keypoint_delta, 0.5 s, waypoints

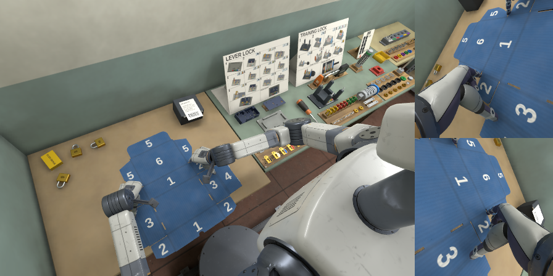R 87 915 419, 21 98 4, -86 16 48, 73, tips 15 -12 123, 13 107 122, 6 44 74, -10 40 66, -21 39 60. L -167 915 261, -1 99 -17, -3 -17 -99, 72, tips 15 12 123, 13 -106 123, 6 -44 74, -10 -40 67, -21 -39 60. Base. Camera 934, 10 84 53, 99 -12 0

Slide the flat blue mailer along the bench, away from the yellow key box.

R534502446499498501508499497t500500500i505498501m500500500r500500500l500500500 L535502450501499503502499493t500500500i505499501m500500500r500500500l500501501 B500500500
